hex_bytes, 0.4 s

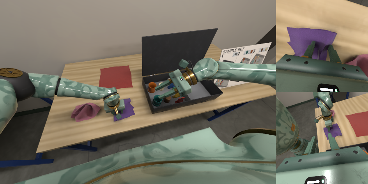R 101 356 246, -84 50 -19, -21 0 98, 40. L -135 584 241, -1 100 0, -98 -1 -22, 45. Base. Head -14 55. Camera 605, 0 82 57, 100 0 0

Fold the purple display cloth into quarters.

800800800800800800A3F80480082B80080080097C800800800800800
